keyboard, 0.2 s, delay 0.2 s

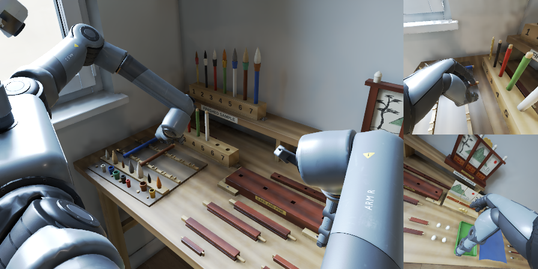R 239 449 438, 0 100 0, 87 0 50, 96, tips 17 -13 122, 29 106 123, 6 107 125, -18 107 121. L -123 625 1072, 30 84 45, 81 2 -58, 21, tips 17 -28 124, 25 -66 125, 6 -66 125, -13 -40 67. Base. Camera 711, -2 49 87, 100 5 0

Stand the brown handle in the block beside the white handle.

L> a16 f3 s1 k7 e1 j5
